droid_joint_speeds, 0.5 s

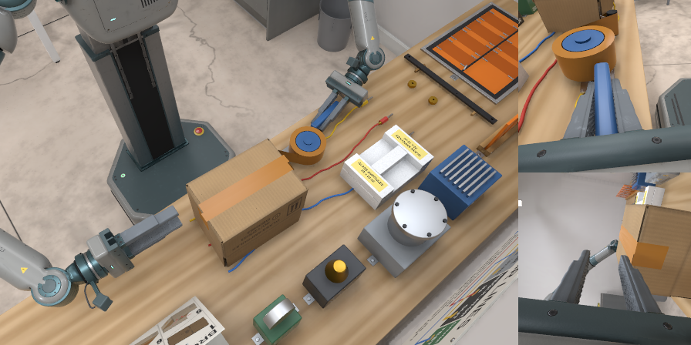R joints 45 55 -59 83 -18 64 -13, 599 -212 245, 5 100 0, 1 0 -100, 44. L joints 43 67 -86 82 -17 52 -123, 496 339 24, 16 -89 -43, -98 -17 0, 22. Torso joints 791. Base. Camera 981 -294 1053, -39 32 -87, 61 79 2

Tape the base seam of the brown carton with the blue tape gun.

[0.00, 0.00, 0.00, 0.00, 0.00, 0.00, 0.00, 0.66, 0.00, 0.00, 0.00, 0.01, 0.00, -0.01, 0.01, 0.61, 0.000, 0.000, 0.000, 0.000]
